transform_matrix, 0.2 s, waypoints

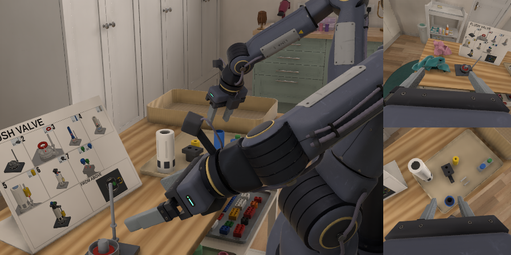R 434 -342 195, 37 -25 -90, -56 -83 0, 52. L 295 356 302, 85 -5 -52, -1 -100 8, 110. Base. Camera -20 947 670, 36 -87 -35, -92 -38 -1
right matrix: 0.745 -0.558 0.365 0.434 -0.501 -0.830 -0.246 -0.342 0.440 0.000 -0.898 0.195; gripper: 0.052
left matrix: 0.524 -0.007 0.851 0.295 0.066 -0.997 -0.049 0.356 0.849 0.081 -0.522 0.302; gripper: 0.110
base: 0.000 0.000 0.000

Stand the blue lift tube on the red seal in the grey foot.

right matrix: 0.743 -0.561 0.366 0.434 -0.502 -0.828 -0.250 -0.347 0.443 0.002 -0.897 0.181
left matrix: 0.525 -0.007 0.851 0.296 0.066 -0.997 -0.049 0.356 0.849 0.082 -0.522 0.302
base: 0.000 0.000 -0.001
